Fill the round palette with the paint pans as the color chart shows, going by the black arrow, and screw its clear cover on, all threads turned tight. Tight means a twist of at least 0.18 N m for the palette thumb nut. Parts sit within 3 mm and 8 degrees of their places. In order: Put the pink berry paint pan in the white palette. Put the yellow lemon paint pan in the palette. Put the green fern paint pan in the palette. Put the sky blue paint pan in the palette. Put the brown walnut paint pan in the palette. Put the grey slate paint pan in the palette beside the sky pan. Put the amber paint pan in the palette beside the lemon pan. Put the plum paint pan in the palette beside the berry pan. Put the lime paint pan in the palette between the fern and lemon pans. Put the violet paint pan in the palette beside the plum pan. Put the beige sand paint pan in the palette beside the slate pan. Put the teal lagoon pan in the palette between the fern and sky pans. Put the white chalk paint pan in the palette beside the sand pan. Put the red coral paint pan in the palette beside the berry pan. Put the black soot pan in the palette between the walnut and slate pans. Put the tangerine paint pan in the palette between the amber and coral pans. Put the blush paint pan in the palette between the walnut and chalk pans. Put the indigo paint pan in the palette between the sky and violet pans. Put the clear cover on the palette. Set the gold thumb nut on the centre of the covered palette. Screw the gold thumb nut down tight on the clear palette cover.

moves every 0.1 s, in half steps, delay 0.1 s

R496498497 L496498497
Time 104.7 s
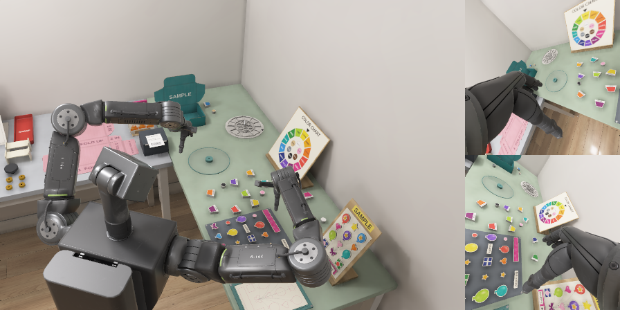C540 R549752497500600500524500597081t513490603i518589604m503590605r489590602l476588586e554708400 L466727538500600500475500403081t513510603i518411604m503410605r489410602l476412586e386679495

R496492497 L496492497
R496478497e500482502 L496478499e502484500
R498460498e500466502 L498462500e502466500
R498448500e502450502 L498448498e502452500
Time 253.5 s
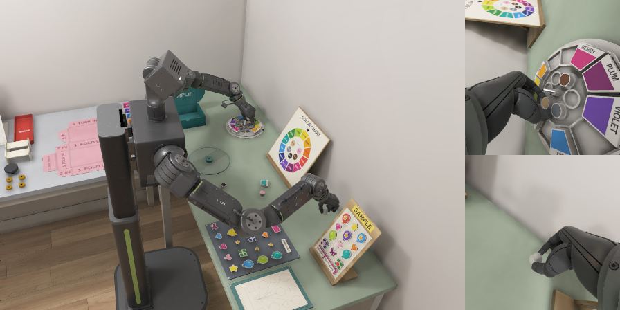C540 R605802531500600500596501527009t513523604i513552605m505538553r492536547l481535543e523765478 L533813698521595523427500569015t512479604i512442605m506462553r492465547l481465543e449740674

Lt501502500
L498494500
L500490500
L500482500
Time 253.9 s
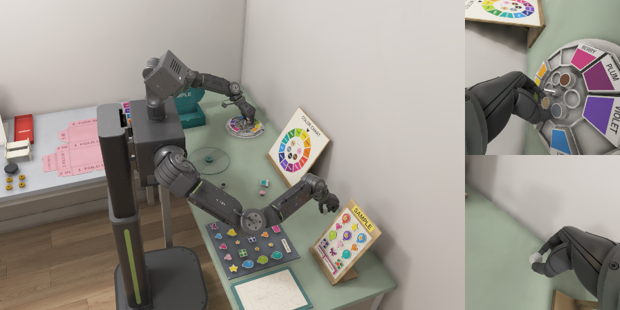C540 R605802531500600500596501527009t513523604i513552605m505538553r492536547l481535543e523765478 L533813698521595523427500569016t512480604i512442605m506462553r492465547l481465543e449740674

L498476498t501501500
L499464494498498500500t500499500m500501503r500501502l500500501
L500448488t500499500m500500505r500501505l501502504
L507434467498490502500m500500505l500501503
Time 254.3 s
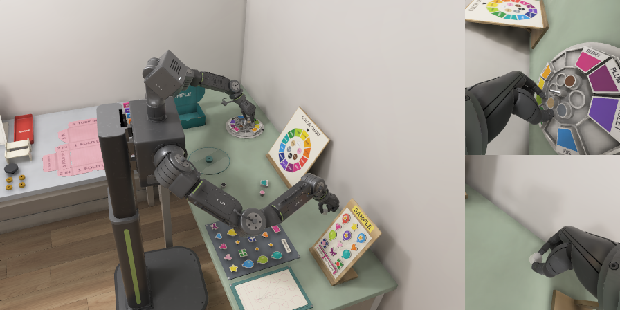C540 R605802531500600500596501527009t513523604i513552605m505538553r492536547l481535543e523765478 L533809698521595522427500568016t513481604i512442605m506462554r492465548l481465543e448738674

L516426434495482505500i500499500m499500505l501502504
L523432399493476507500r500500502l500500502e486448507
Re502496502 L527448369490474508500r500500502e500450502
Re502496500 L529466351488472508500m500500502l500500501e517454497
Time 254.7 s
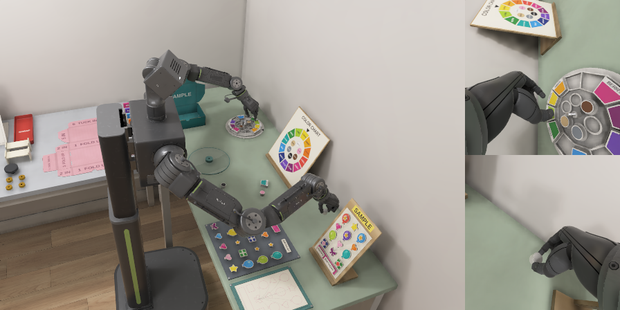C540 R605802531500600500596501527009t513523604i513552605m505538553r492536547l481535543e523764479 L536798687516596522421500561016t513480604i513441605m505463560r492466553l482466548e444732676

L527480340486472507500r500500502l500500501
L523488337486470507500l500500501e541472490
L519492339487468505500m500500501l500500501e548482487
L515496338487466505500e557486483
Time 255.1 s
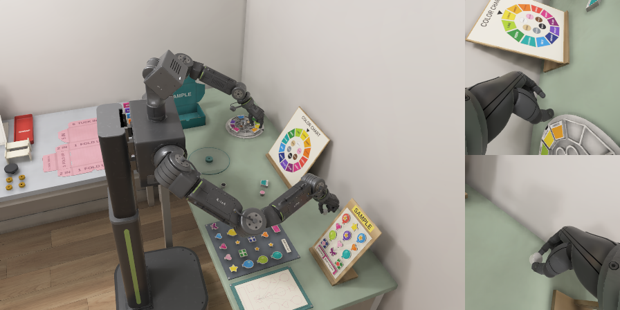C540 R605802531499600500596501527009t513523604i513552605m505538553r492536547l481535543e523764478 L540795662509598518412499548016t513480604i513440605m505463561r492466555l482466549e447725675

L513496337485466503500
L511498337485466503500l501501501
L511498337487468502500
L513500337487472502500
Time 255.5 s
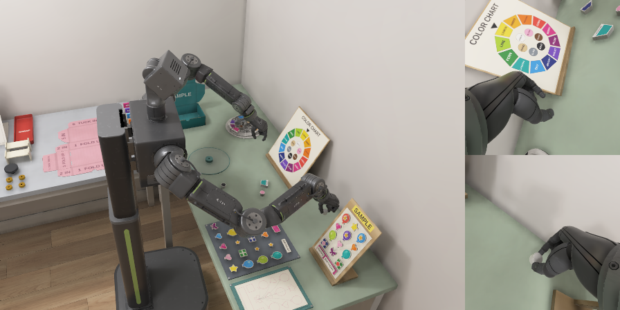C540 R605802531500600500596501527009t513523604i513552605m505538553r492536547l481535543e523764478 L542795635503599512405499531016t513480604i513440605m505463562r492466555l482467550e456723672

L515504338489476502500e598516449
L517508338487478502500e605520438
L517514340490480500500e607522426
L512522343490484500500
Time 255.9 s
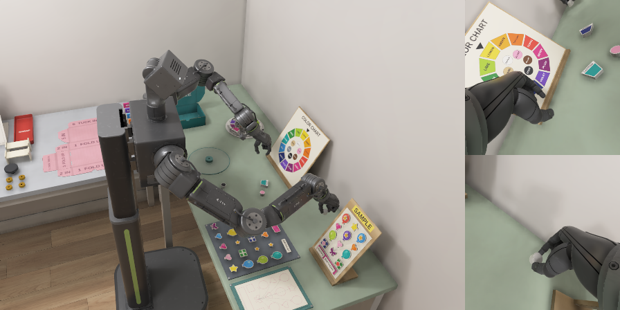C540 R605802531500600500596501527009t513523604i513552605m505538553r492536547l481535543e523764478 L545796609500600506402499517016t513480604i513440605m505463562r492466555l482467550e472726665

L506536352490488500500
L501546378490492500500
L498556418492494500500
L497550454
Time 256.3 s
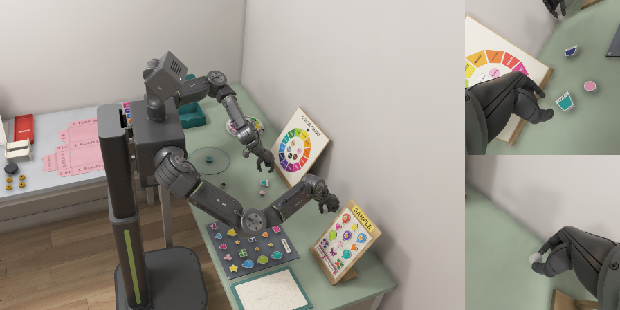C540 R605802531500600500596501527009t513523604i513552605m505538553r492536547l481535543e523764478 L547802586500600501401500510016t513480604i513440605m505463562r492466555l482467550e486732652

L498532481
L497514493
hold
L498500502
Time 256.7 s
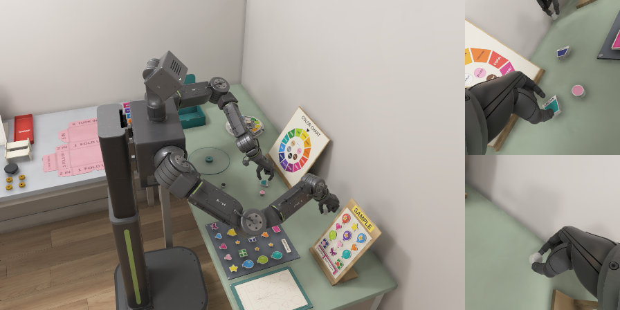C540 R605802531500600500596501527009t513523604i513552605m505538553r492536547l481535543e523764478 L547808582499600500400499510016t513480604i513440605m505463562r492466555l482467550e489738648

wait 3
L498500502
L497500504
hold
hold
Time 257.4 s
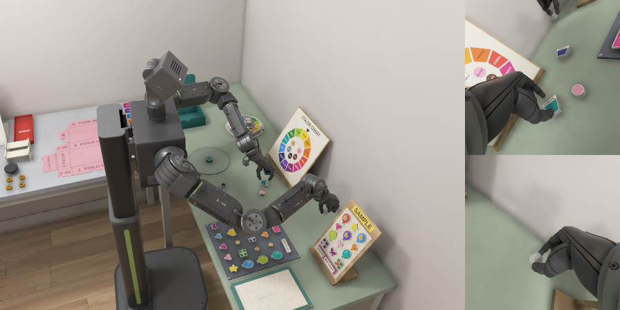C540 R605802531500600500596501527009t513523604i513552605m505538553r492536547l481535543e523764478 L547808583500600500400500510016t513480604i513440605m505463562r492466555l482467550e489738648

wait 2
L500502500t499506501i500495500
L500506500500500498500t499507501i500494500
L500508500e503502495
L498510500t500503500i500497500e503502495
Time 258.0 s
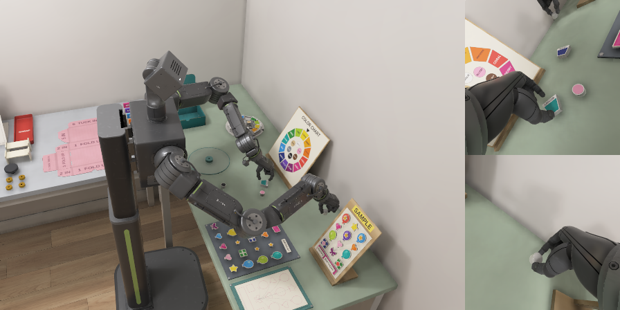C540 R605802531500600500596501527009t513523604i513552605m505538553r492536547l481535543e523764478 L547808583500600500400500510022t512484605i513437606m505463562r492466555l482467550e489738648

L498512500m500501501
L498514502
L498520502
L498524502
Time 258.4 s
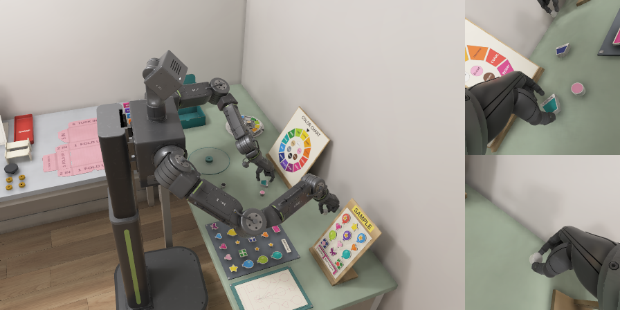C540 R605802531500600500596501527009t513523604i513552605m505538553r492536547l481535543e523764478 L547810583500600500400500510025t512487605i513434606m505464563r492466555l482467550e489739647

L498520500
L498514500
hold
hold
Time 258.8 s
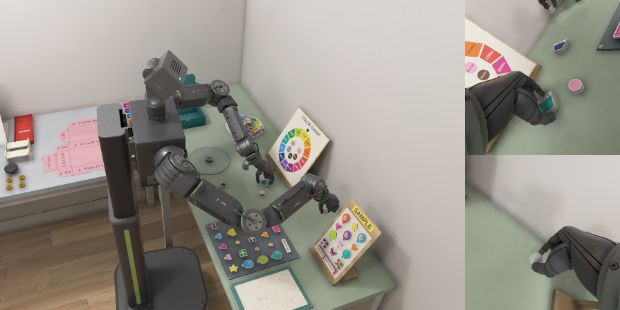C540 R605802531500600500596501527009t513523604i513552605m505538553r492536547l481535543e523764478 L547814583500600500400500510025t512487605i513434606m505464563r492466555l482467550e489741647

hold
hold
Lt500494500i500505500
hold
Li500506500
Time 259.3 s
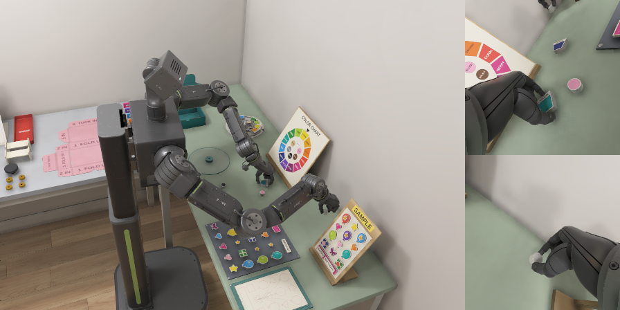C540 R605802531500600500596501527009t513523604i513552605m505538553r492536547l481535543e523764478 L547814583500600500400500510022t512485605i513436606m505464563r492466555l482467550e489742647

Lt500494500i500506500
Li500506500
Lt500497499i500504499
Lt501492498i501508498m500500498r500500499l500500499
Lt501488497i502512497m500500497r500500497l500500498
Lt501487497l501500498
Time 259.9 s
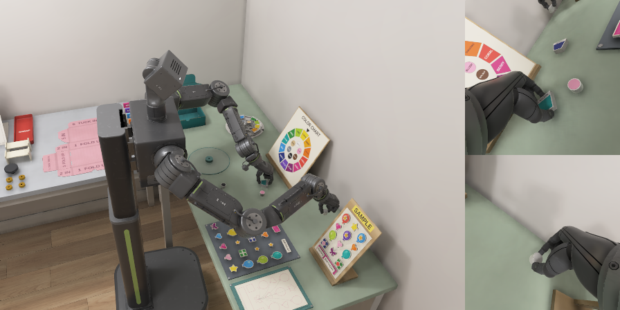C540 R605802531500600500596501527009t513523604i513552605m505538553r492536547l481535543e523764478 L547814583500600500400500510017t512481605i513440605m505464562r492466555l482467550e489742647

Lt501486497i501513497m500500497l501500498
Lt501487497m500500497r500500498l501500498
Li501513497r500500498l500500498
Lm500500497r500500498l500500498
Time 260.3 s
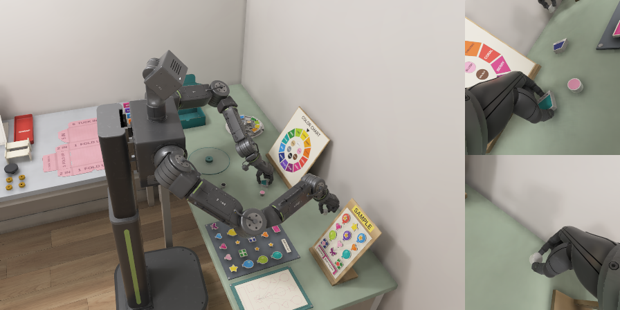C540 R605802531500600500596501527009t513523604i513552605m505538553r492536547l481535543e523764478 L547814583500600500400500510015t513480605i512441605m505464558r492466552l483467547e489742647

hold
L498486502m500500497r500500498l500500498
L498468502
L498444518500492500500
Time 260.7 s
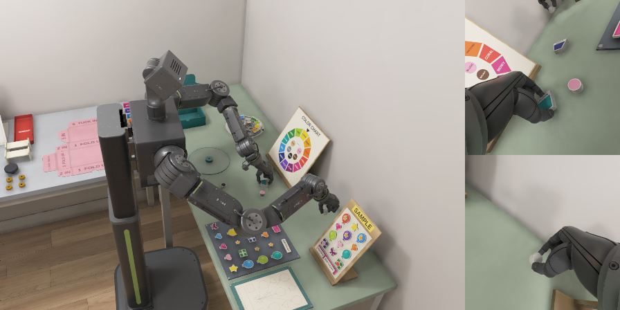C540 R605802531499600500596501527009t513523604i513552605m505538553r492536547l481535543e523764478 L547813583500600500400500510015t513480605i512441605m505464555r492466550l482467545e489741647

L501428545500478500500m500499499r500499498l500499499e484454529
L499424584500464500500e471450541
L497434616500454500500e454454556
L490452639500448500500
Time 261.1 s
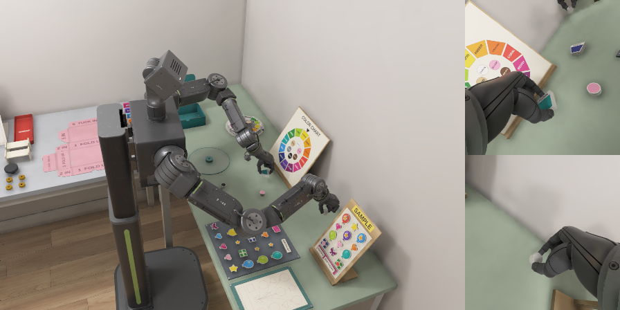C540 R605802531499600500596501527009t513523604i513552605m505538553r492536547l481535543e523764478 L547803591501600500400501497016t513480605i512441605m505463553r492465548l482466544e487735651

L483470652500444500500
L478484659500442500500m500499499r499499499l500499499
L473492660502440500500e430492551
L471496661502440502500e432492545
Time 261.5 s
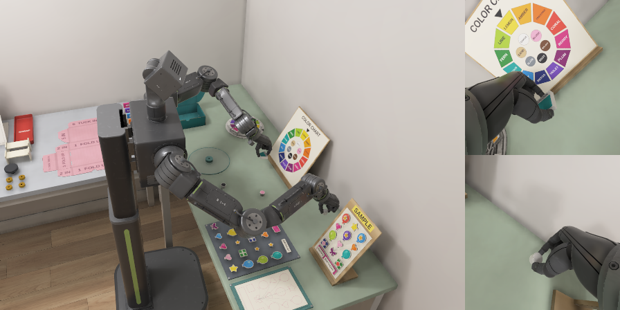C540 R605802531500600500596501527009t513523604i513552605m505538553r492536547l481535543e523764478 L545798615501600499406501467016t513480605i512441605m505462553r492465547l482466543e476732661

L473496660502438500500e435490540
L473498660502440500500e440496533
L475498662502442500500e445496528
L477502663500446500500
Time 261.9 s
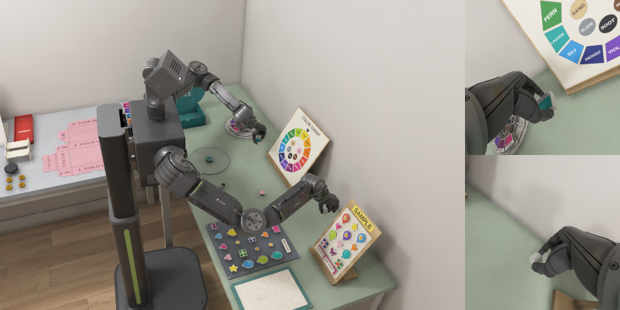C540 R605802531500600500596501527009t513523604i513552605m505538553r492536547l481535543e523764478 L541797641500600500422500437016t513480605i512441605m505462552r491464547l482465543e464730669

L481502663500448500500
L481506663500450500500
L481510663502452500500e474506509
L479516663502456500500e485504505
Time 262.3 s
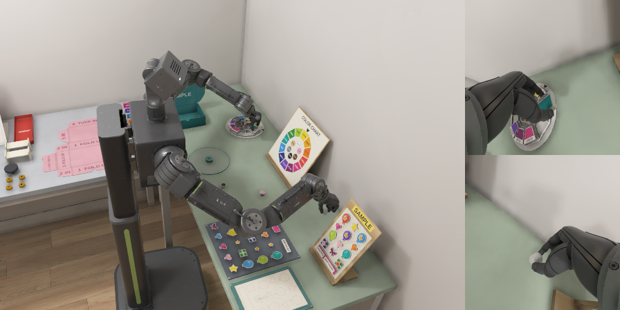C540 R605802531500600500596500527009t513523604i513552605m505538553r492536547l481535543e523764478 L538798668500600499444499417016t513480605i512441605m505462552r491464547l482465543e456731672

L477520663502458500500e496506501
L476528658502460500500
L477534652502464500500
L480540627502470500500
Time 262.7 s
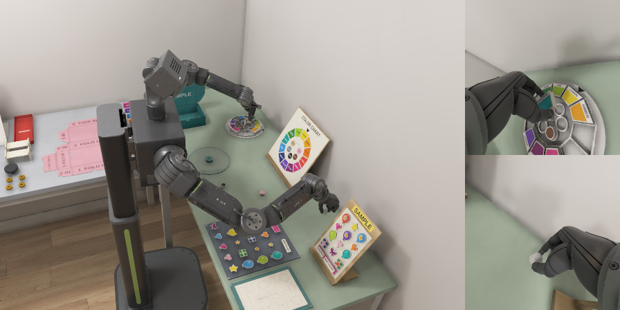C540 R605802531500600500596500527009t513523604i513552605m505538553r492536547l481535543e523764478 L534802694500600499465499406016t513480605i512441605m505462552r491464547l482465543e453732673

L483548591502480498500
L489544553504488499500
L495530524t500487497r500499500
hold
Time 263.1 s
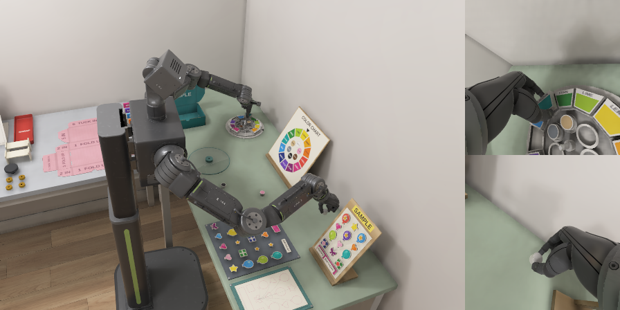C540 R605802531500600500596501527009t513523604i513552605m505538553r492536547l481535543e523764478 L532809709500600500476500403016t513480605i512441605m505462552r491464547l482465543e456736672

hold
hold
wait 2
L499498496
L499498494
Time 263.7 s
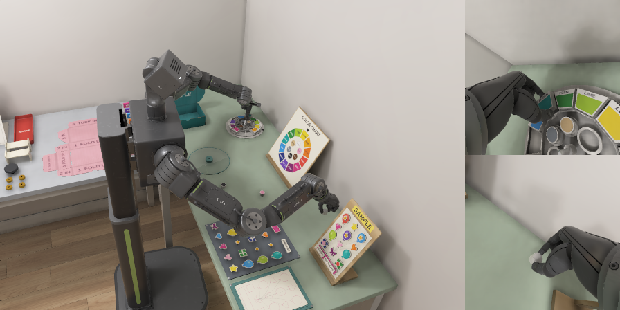C540 R605802531500600500596501527009t513523604i513552605m505538553r492536547l481535543e523764478 L532810710500600501476501403016t512480605i512441605m505462552r491464547l482465543e457737671

hold
hold
hold
L496500497500498500500
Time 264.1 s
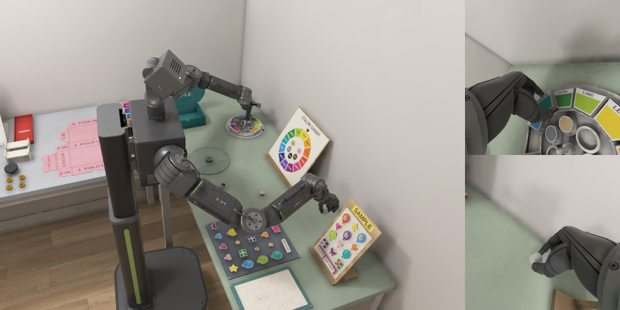C540 R605802531500600500596501527009t513523604i513552605m505538553r492536547l481535543e523764478 L532810709500600501476501403016t512480605i512441605m505462552r491464547l482465543e457737671

L495502497500496500500
L495506497
L496510497
L498510498
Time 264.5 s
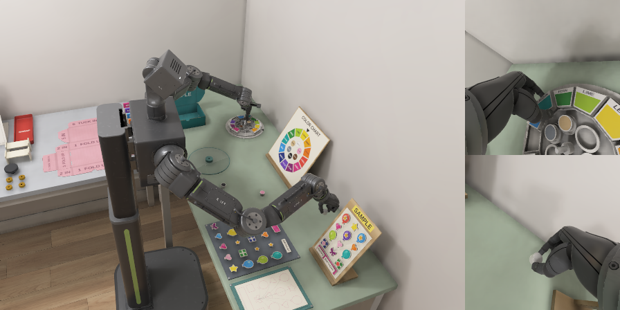C540 R605802531500600500596501527009t513523604i513552605m505538553r492536547l481535543e523764478 L532811709500600501478500402016t512480605i512441605m505462552r491464547l482465543e457737671

L498510498
hold
hold
hold
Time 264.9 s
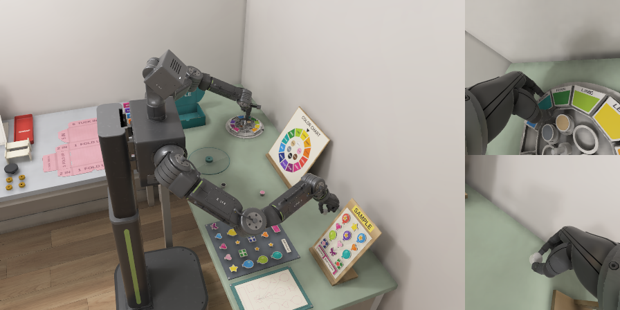C540 R605802531500600500596501527009t513523604i513552605m505538553r492536547l481535543e523764478 L532813709500600501478501402016t512480605i512440605m505462552r491464547l482465543e458738671

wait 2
R481490484500492500500 Lt501494499i501507499
R462482468500482498500 Lt500499500i500501500
R438472446500468498500 Lt500501500i500499500
R422466433502458500500 L498496498t500501500i500498500
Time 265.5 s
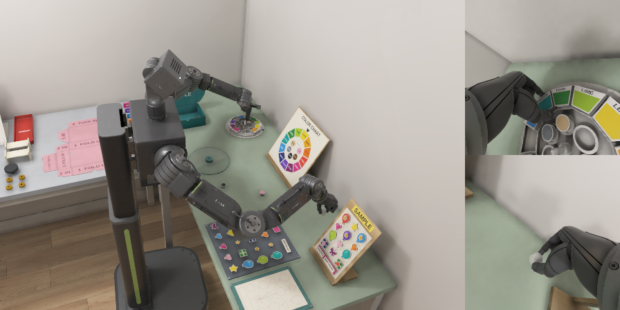C540 R602800528500600500595500532009t513523604i513552605m505538553r492536547l481535543e522764475 L532813709500600501478501402018t512481605i512440606m505462552r491464547l482465543e458738671

R410462422502450502500 L498492498t500502500i500498500
R403460415502446502500 L498486498t500503500i500497500
R401460414500446500500 L498478500t500504500i500497500
R405460417500448500500 L498472498i500498500m500501503r500501502l500500501
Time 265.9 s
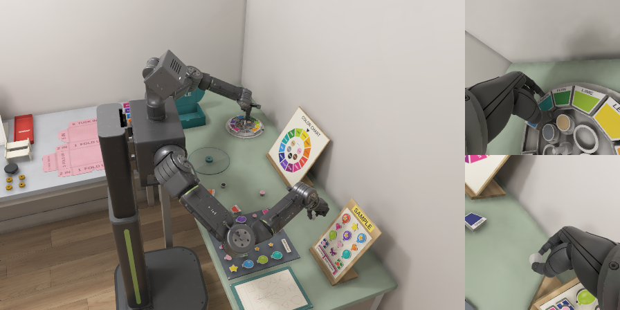C540 R588794516501600500583499556009t513523604i513552605m505538553r492536547l481535543e513761457 L532812709500600501478500402022t512483605i512437606m505462552r491464547l482465543e458738671

R417466428500454502500 L495458493500502500500t501502500m500502506r500502503l500501503e493478507
R432472441500462502500 L493444486500506500500m500502506r500502506l501502505e482470510
R457482463502474502500 L482428468500516500500t501500500m500501506r500501503
R475490481 L472414445498528500500i500501500m500500504r500500502
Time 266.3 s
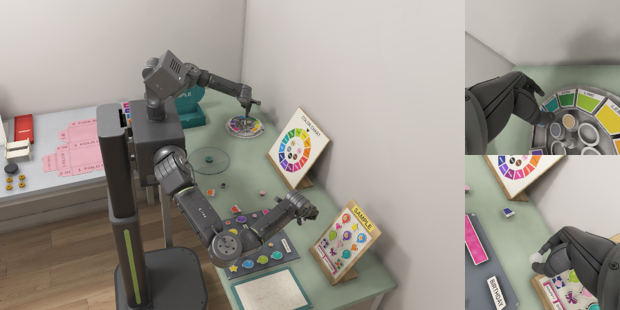C540 R575789505501600500566499575009t513523604i513552605m505538553r492536547l481535543e503754442 L531805708500600501476501403023t512486605i512435606m505464558r491466551l482467546e456735672

L461410421498538500500m500499503r500500502l500500501
L455410403498546500500l500500501
L451418392500552500500l500500501
L448428383500556500500m500500501r500500502l500500501
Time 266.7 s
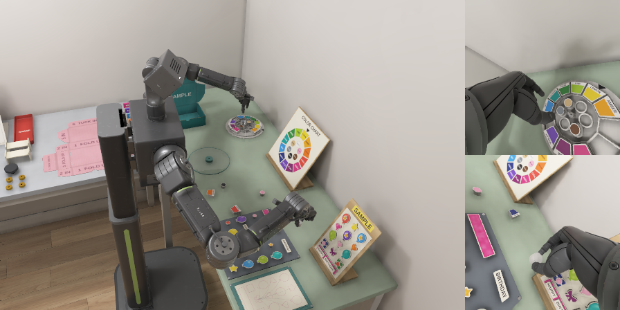C540 R573788503500600501563499577009t513523604i513552605m505538553r492536547l481535543e501751439 L526791695500600500457501410023t512486605i512436606m505463562r491466553l482467548e443729676

L448436377498558500500l500500502
L447442373498558502500
L447444373498558502500
L445446372498558502500
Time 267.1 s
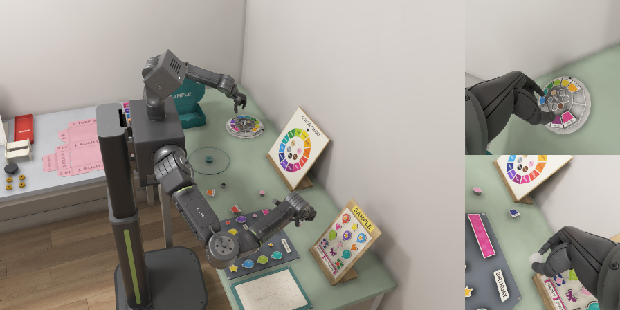C540 R573788503500600501563499577009t513523604i513552605m505538553r492536547l481535543e501751439 L518781676501600501431501428023t512486605i512436606m505464562r491466555l482467550e429727677

L445446378498558500500
L447448389498560500500
L453452411498558502500
R498498500 L462460435498552502500
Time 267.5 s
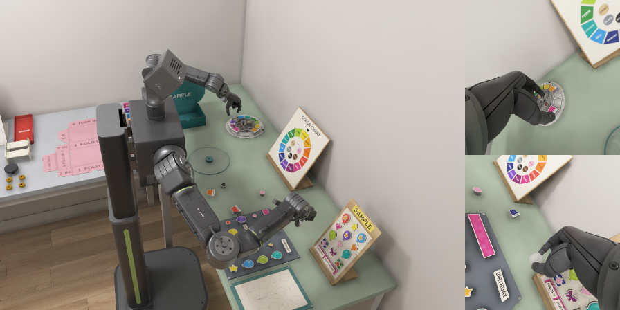C540 R573788503500600501563499577009t513523604i513552605m505538553r492536547l481535543e501751439 L509772656501600500411501454023t512486605i512436606m505464562r491466555l482467550e419727676

L476474460498536502500
L486486481
L493494493500508500500
hold
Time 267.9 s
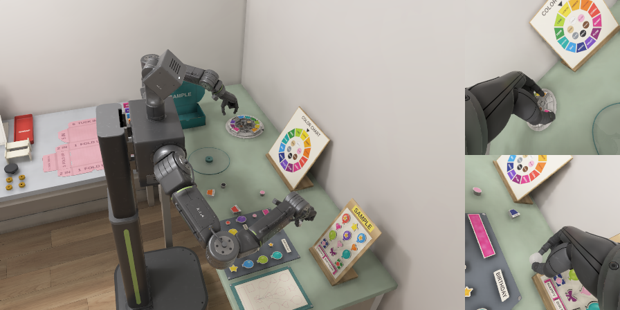C540 R573788503500600501563499577009t513523604i513552605m505538553r492536547l481535543e501751439 L506768650500600500404500472023t512486605i512436606m505464562r491466555l482467550e414727675

L498498500
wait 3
R499500496 L498500502
hold
hold
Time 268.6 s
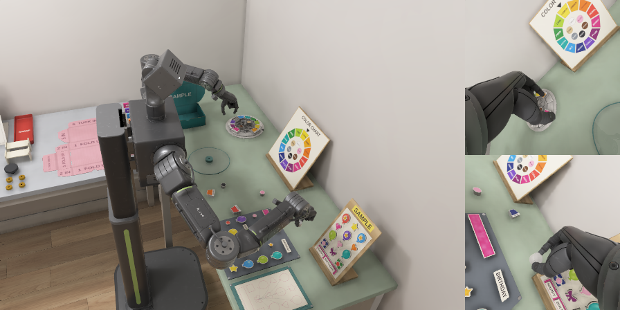C540 R574788503500600501563499577009t513523604i513552605m505538553r492536547l481535543e501751439 L506768650500600500404500473023t512486605i512436606m505464562r491466555l482467550e414727675

hold
hold
B496498505
B485494519
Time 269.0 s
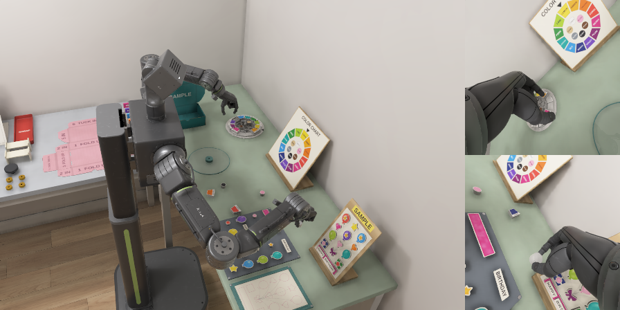C540 R574788503500600501563500578009t513523604i513552605m505538553r492536547l481535543e501751439 L505768650500600500404500472023t512486605i512436606m505464562r491466555l482467550e414727675

B472488537
B462483550
L487494493 B459482552
B465485545
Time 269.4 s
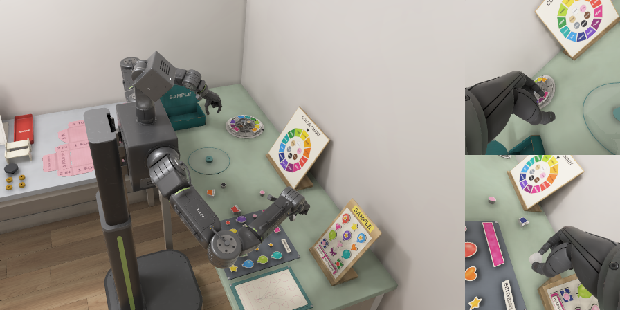C540 R567788511500600501554500584009t513523604i513552605m505538553r492536547l481535543e502751439 L482768650500600500408500461023t512486605i512436606m505464562r491466555l482467550e392727666

B478491529
B492497513
B500500507
B502502514
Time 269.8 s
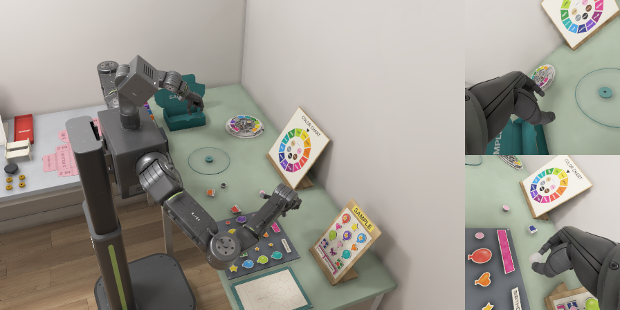C540 R562788515500600501547499588009t513523604i513552605m505538553r492536547l481535543e503751440 L467768647500600500411501455023t512486605i512436606m505464562r491466555l482467550e372727655

B501503525
B501503534
B500504543
B500505551
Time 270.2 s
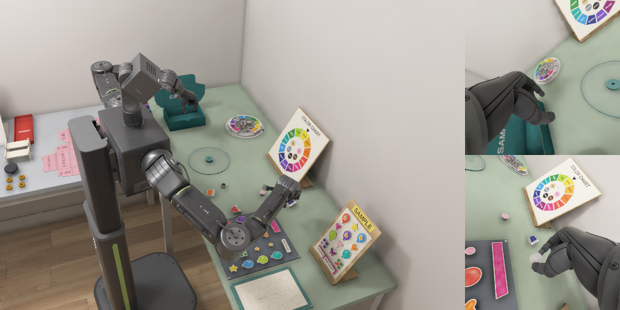C540 R563788529500600501540499592009t513523604i513552605m505538553r492536547l481535543e509751447 L457768653500600500415500448023t512486605i512436606m505464562r491466555l482467550e364727653

B500505558
B501506564
B501507570
B500507574
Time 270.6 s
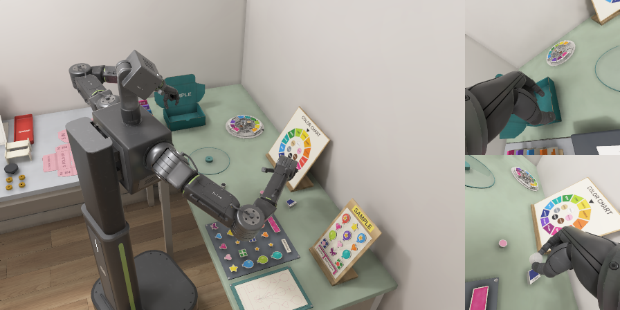C540 R560789559500600501523499597009t513523604i513552605m505538553r492536547l481535543e520751467 L434768662500600500426500433023t512486605i512436606m505464562r491466555l482467550e343727646

B500507578
B501507581
B501508582
B500508582
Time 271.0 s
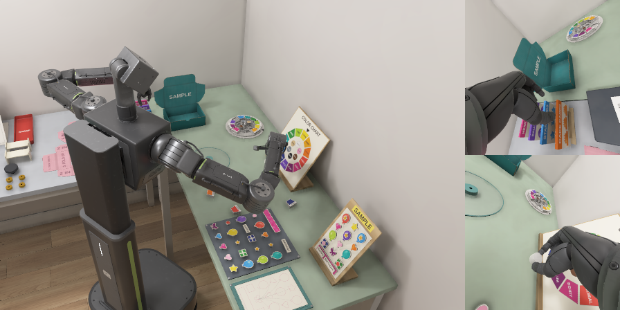C540 R547788596500600501499499600009t513523604i513552605m505538553r492536547l481535543e530751497 L400768666500600500443500418023t512486605i512436606m505464562r491466555l482467550e317727630

B500508581
B501507580
B501507577
B500507573
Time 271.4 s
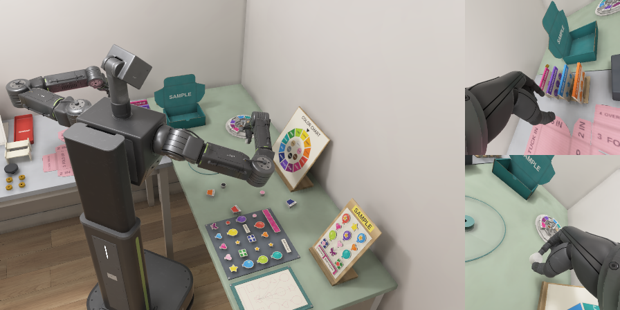C540 R525788630500600500475500597009t513523604i513552605m505538553r492536547l481535543e533751530 L366768663500600500465500406023t512486605i512436606m505464562r491466555l482467550e294727607

R500500498 B500507568
B501506562
B501505555
B500504548
